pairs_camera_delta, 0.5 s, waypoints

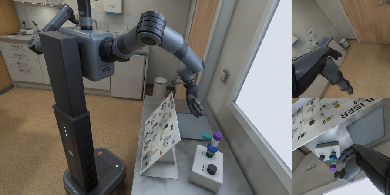R 268 70 785, 39 73 -56, 6 59 80, 40, tips 17 18 124, 26 75 125, 6 75 125, -13 40 66. L -557 -536 1346, -8 86 50, -59 37 -72, 96, tips 17 13 122, 29 -106 123, 6 -107 125, -18 -107 121. Base. Camera 1526, 8 -86 -50

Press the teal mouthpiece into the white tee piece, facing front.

done
